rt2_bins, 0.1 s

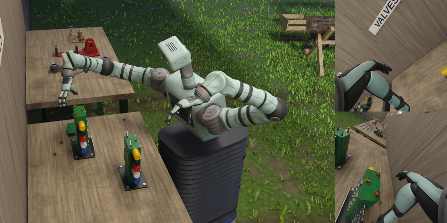R 624 -229 249, -7 15 -99, 73 68 5, 81, tips 13 -31 89, 18 110 90, 3 110 91. L 421 362 400, 33 0 -94, -94 0 -33, 81, tips 13 11 103, 20 -88 105, 5 -90 105. Base. Camera 1140 1348 1157, -48 -71 -51, -84 54 4

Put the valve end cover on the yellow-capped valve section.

0 127 115 116 125 126 137 0 128 128 128 128 128 128 128 128 128 128 128 128 128 128 128 0 128 128 128 128 128 128 128 128 128 128 128 128
